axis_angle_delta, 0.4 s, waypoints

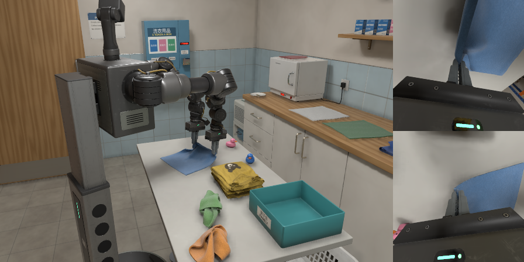R 538 -64 869, -10 0 -100, -100 0 10, 4. L 539 120 870, -10 0 -99, -99 0 10, 4. Base. Camera -433 -1229 1533, 56 76 -34, 80 -60 -2

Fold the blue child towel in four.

right position: 2.9 0.0 -2.9; rotation: 0.10 -0.99 -0.03 1.1; gripper: 0.0
left position: 2.9 0.1 -3.0; rotation: -0.08 -0.98 0.20 1.5; gripper: 0.0
base: 0.0 0.0 0.0
